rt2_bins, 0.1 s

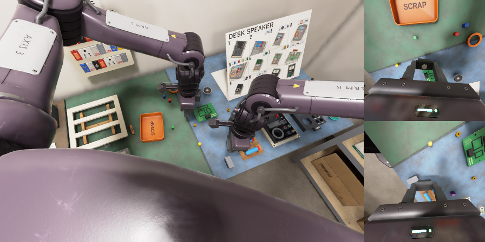R 378 -84 111, 0 0 -100, 96 27 0, 44. L 470 110 110, 0 0 -100, 97 26 0, 44. Base. Camera 118 21 711, 44 14 -89, 30 -95 0

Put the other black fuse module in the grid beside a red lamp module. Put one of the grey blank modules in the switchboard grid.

0 128 128 128 128 128 128 177 128 128 128 128 128 128 176 107 129 134
